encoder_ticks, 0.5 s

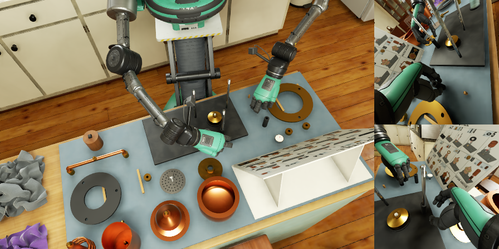R joints 67 9 -56 49 94 -72 -29, 547 53 67, -41 24 -88, 46 89 3, 30, tips 15 24 124, 23 70 125, 6 70 125, -10 40 66, -21 39 60. L joints 61 81 -76 125 68 -42 12, 414 224 47, 0 1 -100, -80 61 1, 10, tips 15 -34 124, 24 -59 125, 6 -59 125, -10 -40 60, -21 -39 54. Torso joints 309. Base. Camera 997 -41 929, -52 -1 -85, 9 99 -7
2808,2151,1411,2604,3122,1226,1723,30,15,24,124,23,70,125,6,70,125,-10,40,66,-21,39,60,2744,2967,1184,3474,2819,1566,2184,10,15,-34,124,24,-59,125,6,-59,125,-10,-40,60,-21,-39,54,309,0,0,2048

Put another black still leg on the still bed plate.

2807,2151,1411,2606,3122,1226,1723,30,15,24,124,23,69,125,6,70,125,-10,40,66,-21,39,60,2765,2976,1207,3494,2851,1532,2180,0,16,-47,121,23,-53,123,6,-53,122,-10,-40,57,-21,-41,52,309,0,0,2048
